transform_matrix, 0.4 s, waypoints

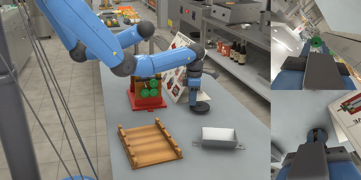R 612 -174 42, 0 0 -100, 49 87 0, 15. L 524 203 265, 22 91 -34, -77 -5 -63, 36. Base. Camera 0 -1063 600, 33 84 -42, 92 -38 -4
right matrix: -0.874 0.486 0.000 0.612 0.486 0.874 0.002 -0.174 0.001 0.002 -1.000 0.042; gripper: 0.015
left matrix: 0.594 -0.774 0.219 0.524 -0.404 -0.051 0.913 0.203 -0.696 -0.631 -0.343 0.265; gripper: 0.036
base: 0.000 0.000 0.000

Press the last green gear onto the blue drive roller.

right matrix: -0.865 0.501 0.000 0.612 0.501 0.865 0.002 -0.174 0.001 0.001 -1.000 0.057; gripper: 0.000
left matrix: 0.594 -0.774 0.220 0.524 -0.404 -0.051 0.914 0.203 -0.696 -0.632 -0.342 0.265; gripper: 0.000
base: 0.000 0.000 -0.001
